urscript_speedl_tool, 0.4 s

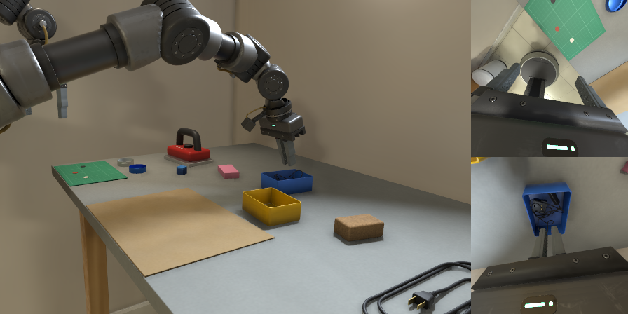R 141 223 932, 27 94 21, -60 0 80, 10. L -480 120 953, 0 100 0, 93 0 -37, 110. Camera 1153, 1 23 97, 100 -3 0

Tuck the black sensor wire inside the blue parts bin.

speedl(in_tool([0.000, -0.001, -0.030, 0.00, 0.04, 0.00]), a=5) # right
rq_move(223) # right
speedl(in_tool([0.000, 0.000, 0.000, 0.00, 0.00, 0.00]), a=5) # left
rq_move(0) # left
